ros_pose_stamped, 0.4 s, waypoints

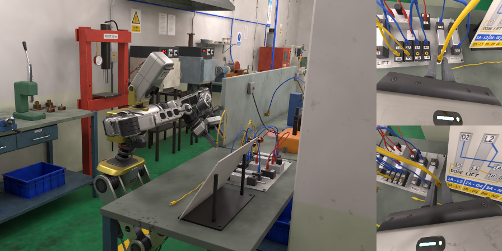R 520 -62 210, 63 33 -71, 45 -89 -1, 13. L 456 173 180, 68 -19 -71, -26 -97 1, 13. Base. Camera 1209 -1585 672, -47 86 -22, 87 49 4
right_pose: {position: {x: 0.5200, y: -0.0620, z: 0.2102}, orientation: {x: -0.899, y: -0.215, z: -0.370, w: 0.093}}
right_gripper: {position: 0.0127}
left_pose: {position: {x: 0.4561, y: 0.1733, z: 0.1800}, orientation: {x: 0.916, y: -0.120, z: 0.378, w: 0.052}}
left_gripper: {position: 0.0127}
base: {forward: 0.0000, left: 0.0000, turn_left: 0.000}

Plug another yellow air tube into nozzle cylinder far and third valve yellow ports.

right_pose: {position: {x: 0.6103, y: 0.0037, z: 0.2060}, orientation: {x: -0.902, y: -0.198, z: -0.373, w: 0.084}}
right_gripper: {position: 0.0000}
left_pose: {position: {x: 0.4823, y: 0.2136, z: 0.1633}, orientation: {x: 0.923, y: 0.001, z: 0.384, w: 0.000}}
left_gripper: {position: 0.0000}
base: {forward: 0.0000, left: 0.0000, turn_left: -0.001}
